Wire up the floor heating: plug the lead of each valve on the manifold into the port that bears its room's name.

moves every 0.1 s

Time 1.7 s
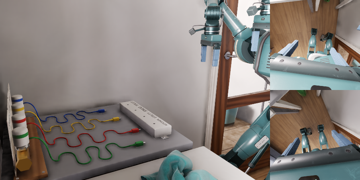C516 R583547526501600500485500599110e604472595 L614527471499600501485499599110e639486401

hold
B504503500
B515509500
B529518500
B539524499
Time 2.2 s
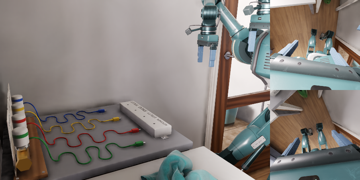C516 R578546522500600500485500599110e599472591 L609526467499600500485499599110e634486396

B543527499
B540525500
B531520500
B518511500
B506503498
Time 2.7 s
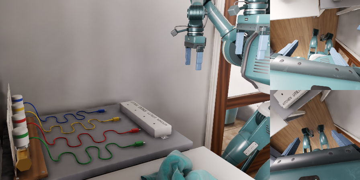C516 R560547507501600500485500599110e582472576 L591527452499600501485499599110e617486382

B501500491
B502501481
B506503470
B509504460
B511505450
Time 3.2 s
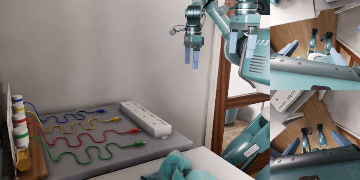C516 R560547515501600500496500600110e587472580 L585527457499600501496499600110e605486384

B513505442
B515506436
B516506431
B517507426
B518507422
